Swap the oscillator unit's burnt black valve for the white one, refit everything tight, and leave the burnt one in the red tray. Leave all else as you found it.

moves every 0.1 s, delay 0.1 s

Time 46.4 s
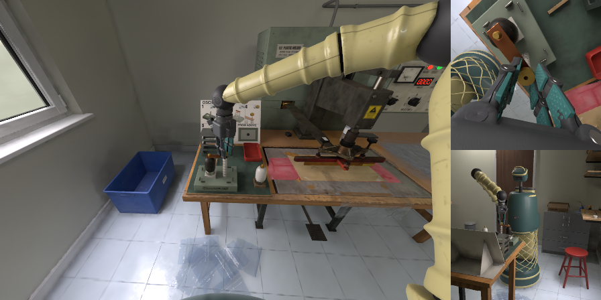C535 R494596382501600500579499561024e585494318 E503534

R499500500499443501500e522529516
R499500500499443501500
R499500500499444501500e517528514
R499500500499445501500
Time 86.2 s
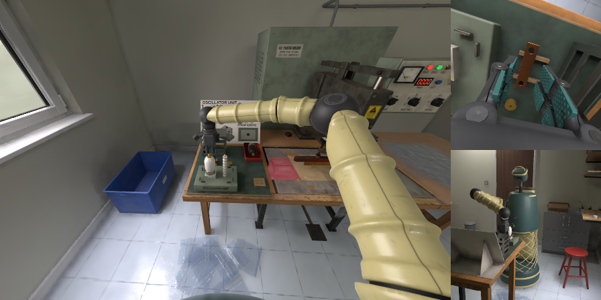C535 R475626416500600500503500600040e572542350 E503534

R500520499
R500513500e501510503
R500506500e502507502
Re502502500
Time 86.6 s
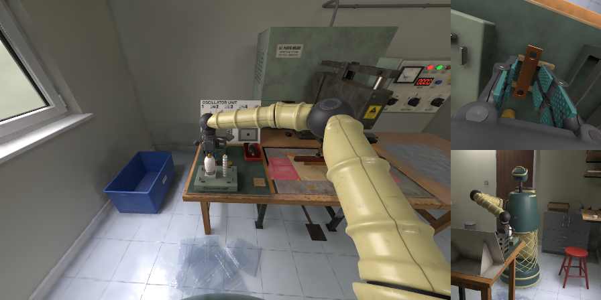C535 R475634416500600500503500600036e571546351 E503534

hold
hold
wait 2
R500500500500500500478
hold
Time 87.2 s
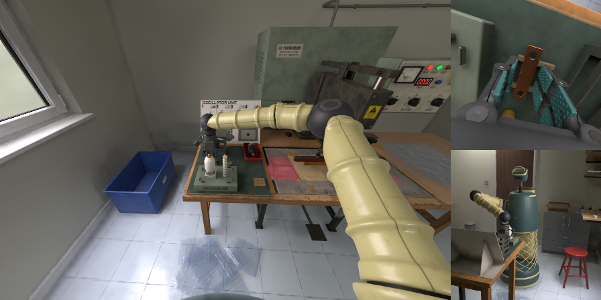C535 R475634416500600500503500600036e572546352 E503534

hold
hold
R500496500
R500489500
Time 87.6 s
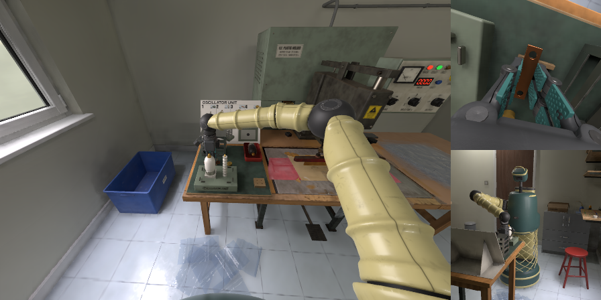C535 R475634416500600500503500600021e572546351 E503534

R499476500500500500490
R500461499e501482494
R502448496e505476491
R505443489e509472488
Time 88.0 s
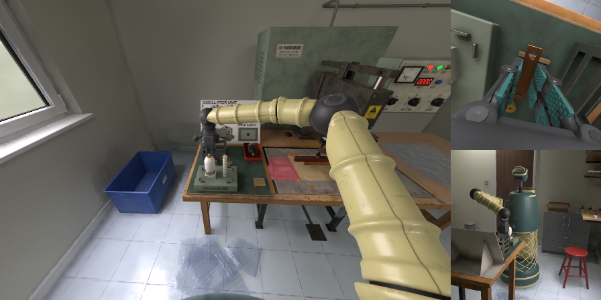C535 R475624415500600500503500600021e572541350 E503534

R507443480e514469485
R511447471e521469482
R514455462e526471480
R516467453e530475478
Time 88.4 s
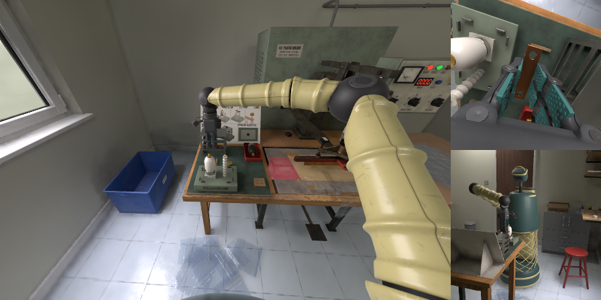C535 R478600407500600501503499600021e579528343 E503534

R514480451e529480480
R511492455e524487484
R507502467
R504508481
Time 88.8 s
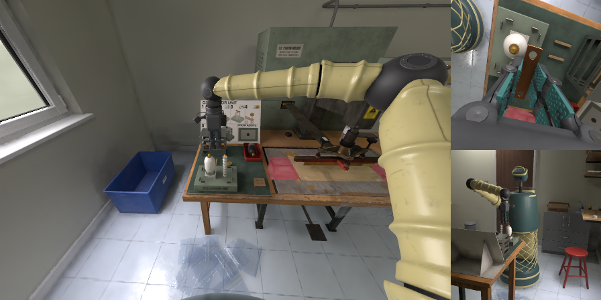C535 R484590388500600501503499600021e591519335 E503534

R502507491
R500504496
R500501499
hold
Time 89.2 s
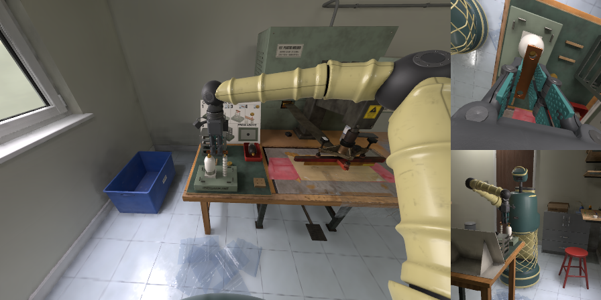C535 R485593382500600500503500600021e593518333 E503534

hold
R499500500
R499501500
R499502500
R500503500
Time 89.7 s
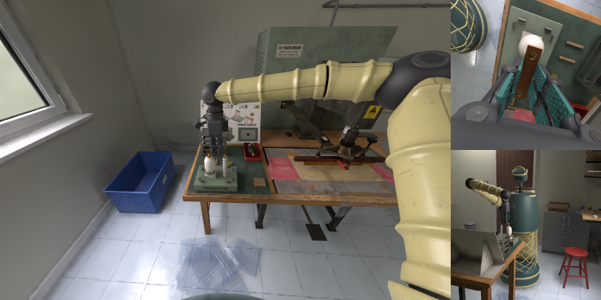C535 R485593383500600500503500600021e593518333 E503534

R500504500
R500504499
R500504499
R500505500
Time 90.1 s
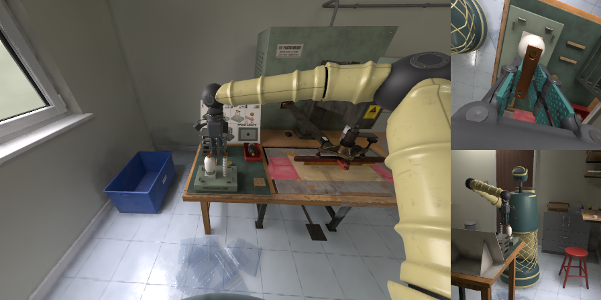C535 R485595382500600500503500600021e593519334 E503534

R500505500
R499505500
R500504500
R500504500e502505503
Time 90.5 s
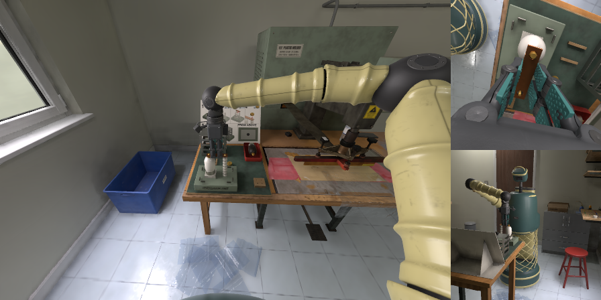C535 R485597383500600500503500600021e593519334 E503534

R500503500e502505503
Re500502501
hold
hold
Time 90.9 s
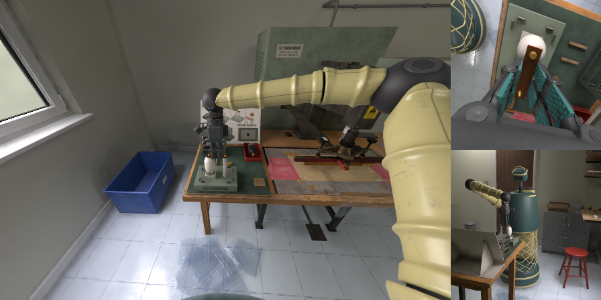C535 R485598383500600500503500600021e593521335 E503534

hold
R500501499500500500514
hold
hold
hold
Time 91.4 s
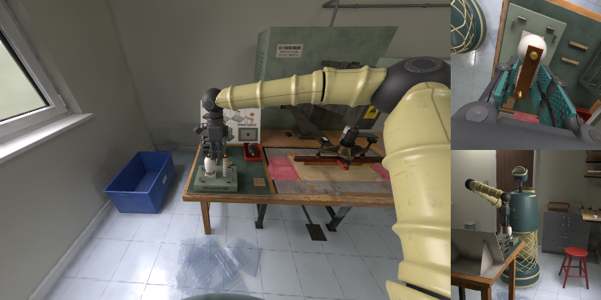C535 R485599382501600500503500600036e593521335 E503534

R499495500
R499488500
R501483503
R505482509
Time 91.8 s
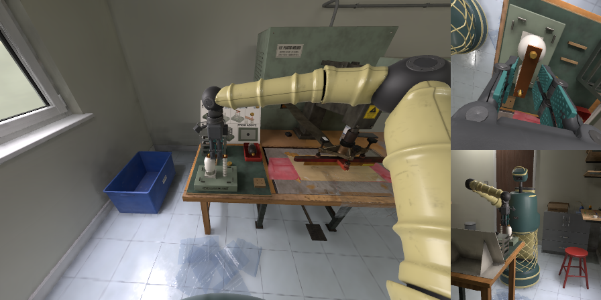C535 R485596382500600500503500600035e593519334 E503534

R511487521e504503500
R518496535e505511505
R523508545e504516508
R525518548e502519510
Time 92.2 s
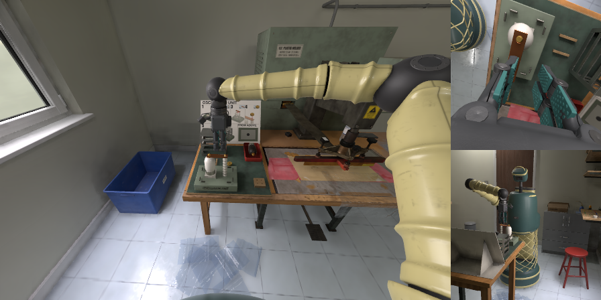C535 R490591391500600500503500600035e594520334 E503534

R521532542500500500500e500524512
R515547531e500527513
R509555521501500500504e499528513
R505554513e499526512
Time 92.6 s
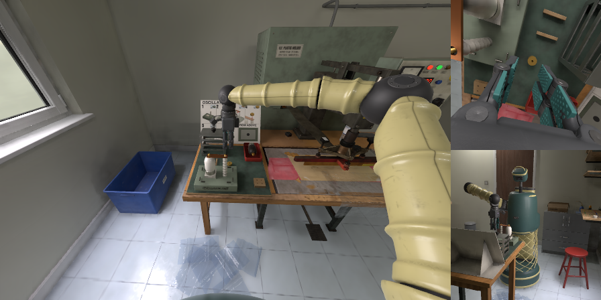C535 R498604409500600499503501600035e595531339 E503534

R503545507501500500507e499521509
R501531503e499514506
R500516500
R499506499
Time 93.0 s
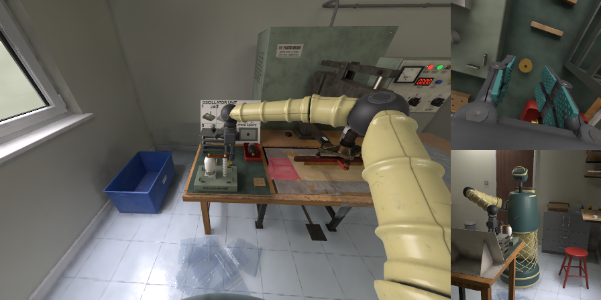C535 R500623413500600499503501600044e594540343 E503534

hold
hold
hold
R500505500
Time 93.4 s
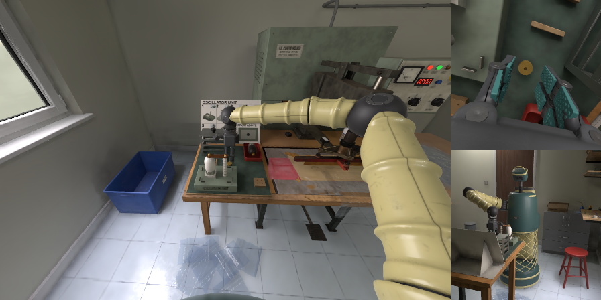C535 R500625413500600500503500600044e594540344 E503534

R501511500
R501519499
R500522499500500500495e500512504
R499520500
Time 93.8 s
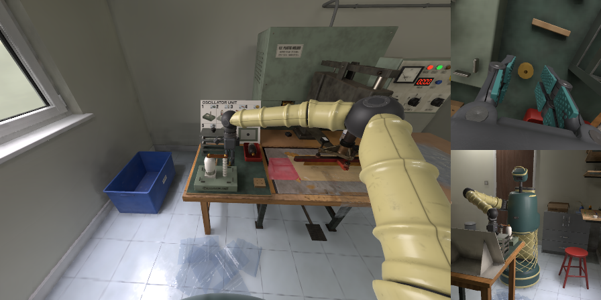C535 R500631413500600500503500600044e594542344 E503534

R500514500
R500506499
hold
hold
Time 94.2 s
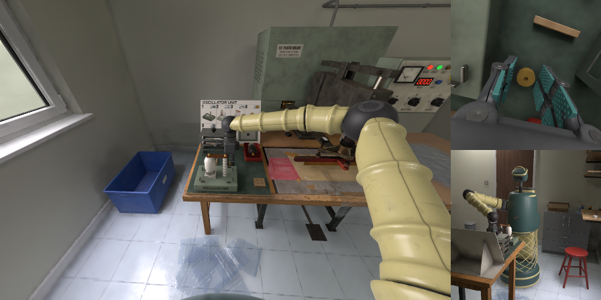C535 R500636413500600500503500600039e594545345 E503534

hold
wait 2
R500500500500500500480
hold
hold
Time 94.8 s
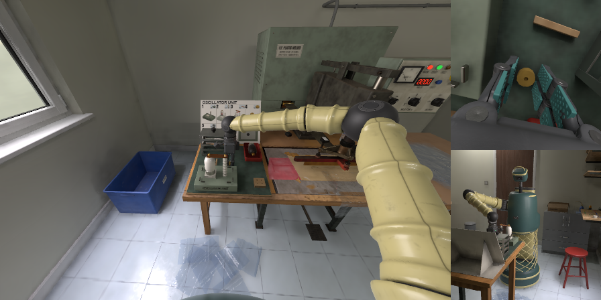C535 R500636413500600500503500600026e594545345 E503534

hold
R499496500
R499489500500500500492
R500476500e502490496
R500461499e502484494
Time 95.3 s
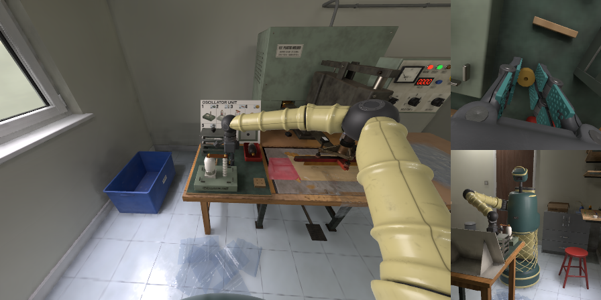C535 R500634413500600500503500600024e594544345 E503534

R500456498500494499500e502482493
R498458496500483499500e503485493
R498463493499474500500e504489494
R498463492499467500500e505491494
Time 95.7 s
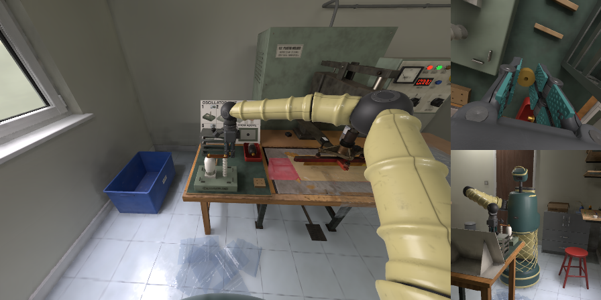C535 R500617412500600500491500600024e595538342 E503534

R497462490500464500500e505492495
R496463489500463500500e504492495
R497467488499463500500e505494495
R497472485499463500500e505496496
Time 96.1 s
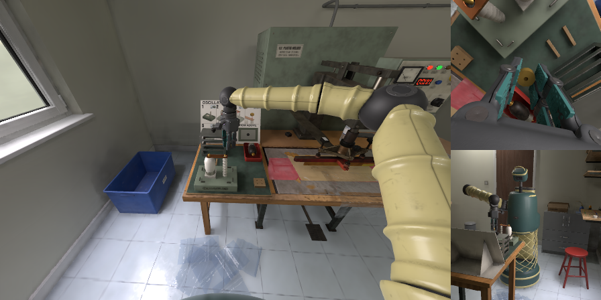C535 R499601408500600501443500582024e598534340 E503534

R496478481500463500500e507498496
R494484475500463500500e509500496
R493490470499463500500e508502497
R493496467499463500500e509503497
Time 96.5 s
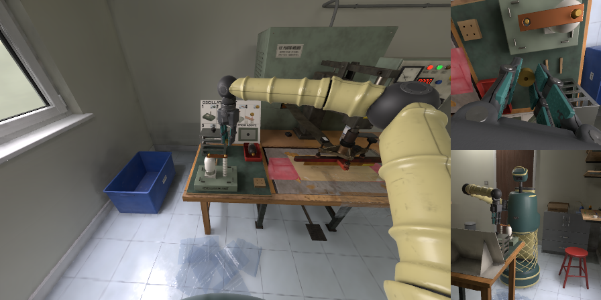C535 R498591401500600501411499545024e601532338 E503534

R493499468499465500500e509505498
R494500471499467500500e507506500
R495504478499475500500e505507501
R497508487499487500500
